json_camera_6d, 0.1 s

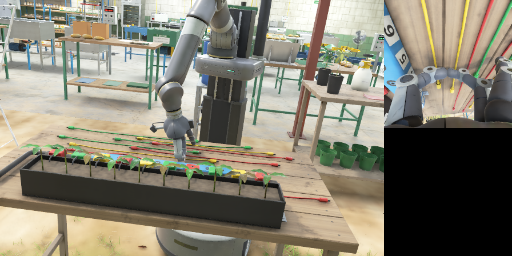R -35 113 1295, 17 90 41, 10 -43 90, 0, tips 0 -13 158, 30 111 168, 0 7 160, -30 111 168. Base. Camera 572, 9 -94 -34
{"arm": {"position": [-0.035, 0.113, 1.295], "rotation": [-0.980, 0.111, 0.163, 0.101, -0.431, 0.897], "gripper": 0.000, "thumb": [0.000, -0.013, 0.158], "index": [0.030, 0.111, 0.168], "middle": [0.000, 0.007, 0.160], "ring": [-0.030, 0.111, 0.168]}, "base": [0.000, 0.000, 0.000]}

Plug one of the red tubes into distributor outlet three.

{"arm": {"position": [-0.033, 0.095, 1.288], "rotation": [-0.981, 0.105, 0.166, 0.106, -0.429, 0.897], "gripper": 0.000, "thumb": [0.000, -0.016, 0.157], "index": [0.030, 0.114, 0.165], "middle": [0.000, 0.010, 0.160], "ring": [-0.030, 0.114, 0.165]}, "base": [0.000, 0.000, 0.000]}
